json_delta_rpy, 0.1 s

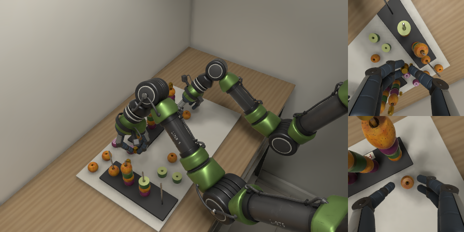R 624 -286 71, 29 -17 -94, -50 -87 0, 46, tips 0 -32 145, 12 31 147, -12 31 147. L 663 50 165, 0 0 -100, 79 61 0, 8, tips 0 13 145, 12 -12 146, -12 -12 146. Base. Camera 300 519 900, 30 -63 -71, -90 -43 0

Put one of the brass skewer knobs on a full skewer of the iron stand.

{"right": {"position": {"x": 0.0, "y": 0.4, "z": 0.1}}, "left": {"position": {"x": 1.9, "y": 9.1, "z": -0.2}, "grip": 0.00}}
